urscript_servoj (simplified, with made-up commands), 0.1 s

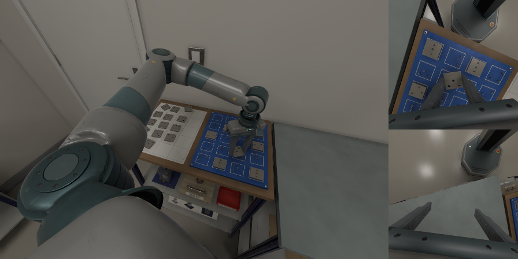R joints -30 135 29 114 123 -67 40, 519 -345 250, 0 0 -100, 0 100 0, 128. L joints 93 42 -101 117 -92 81 -49, 528 191 63, -1 0 -100, -82 57 1, 49. Torso joints 731. Base. Head 44 44. Camera 115 56 579, 51 49 -70, 69 -72 0
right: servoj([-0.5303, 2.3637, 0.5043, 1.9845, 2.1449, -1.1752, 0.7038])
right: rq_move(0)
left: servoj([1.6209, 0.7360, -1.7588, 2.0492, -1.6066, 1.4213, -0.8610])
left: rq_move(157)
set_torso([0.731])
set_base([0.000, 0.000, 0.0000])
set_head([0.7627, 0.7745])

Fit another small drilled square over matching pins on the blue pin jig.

right: servoj([-0.5290, 2.3628, 0.5048, 1.9839, 2.1464, -1.1763, 0.7027])
left: servoj([1.6117, 0.6165, -1.7456, 1.9240, -1.5929, 1.4158, -1.0764])
left: rq_move(175)
set_base([0.000, 0.000, -0.0001])
